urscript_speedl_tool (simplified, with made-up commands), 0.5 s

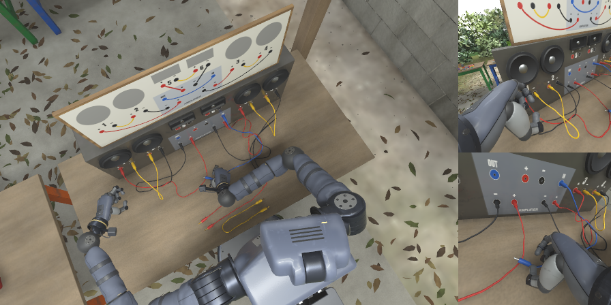R -85 1323 271, -40 92 7, 18 0 98, 11, tips 17 28 107, 17 66 108, 7 43 74, -10 40 66, -21 39 59. L -422 1150 156, 44 81 40, 26 31 -91, 12, tips 17 -28 106, 17 -66 108, 7 -44 74, -10 -40 66, -21 -39 60. Base. Camera 1355, 0 96 29, 100 0 0

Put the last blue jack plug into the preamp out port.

right: speedl(in_tool([0.005, 0.000, 0.028, -0.01, 0.00, 0.01]), a=5)
right: rq_move(224)
right: set_thumb([0.000, 0.000, 0.000])
right: set_index([0.000, 0.000, 0.000])
right: set_middle([0.000, 0.000, 0.000])
right: set_ring([0.000, 0.000, 0.000])
right: set_little([0.000, 0.000, 0.000])
left: speedl(in_tool([0.000, 0.000, 0.000, 0.00, 0.00, 0.00]), a=5)
left: rq_move(225)
left: set_thumb([0.000, 0.000, 0.000])
left: set_index([0.000, 0.000, 0.000])
left: set_middle([0.000, 0.000, 0.000])
left: set_ring([0.000, 0.000, 0.000])
left: set_little([0.000, 0.000, 0.000])
set_base([0.000, 0.000, 0.000])
